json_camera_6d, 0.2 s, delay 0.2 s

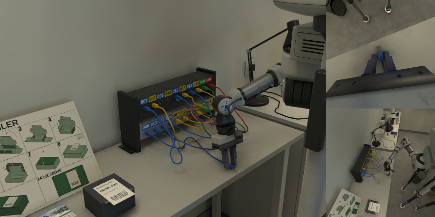R 246 204 1279, 15 97 21, -83 24 -50, 24. Camera 1457, -3 -93 -38
{"arm": {"position": [0.246, 0.204, 1.279], "rotation": [0.529, 0.103, -0.842, -0.835, 0.239, -0.496], "gripper": 0.024}}

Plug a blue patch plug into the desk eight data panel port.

{"arm": {"position": [0.246, 0.204, 1.279], "rotation": [0.529, 0.103, -0.842, -0.835, 0.239, -0.496], "gripper": 0.003}}
